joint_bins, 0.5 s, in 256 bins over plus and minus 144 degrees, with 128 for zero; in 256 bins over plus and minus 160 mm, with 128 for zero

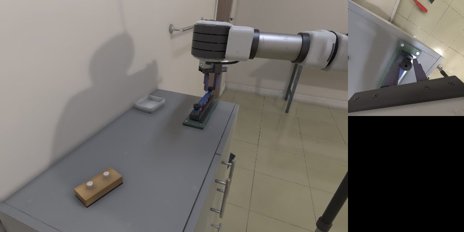R joints -34 92 94 108 89 85 142, 693 -159 77, 0 0 -100, -59 -81 0, 34. Torso joints 639. Base. Camera 322 676 419, 49 -73 -48, -82 -57 3

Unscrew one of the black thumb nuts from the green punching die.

128 128 128 128 128 128 140 0 128 128 128 128
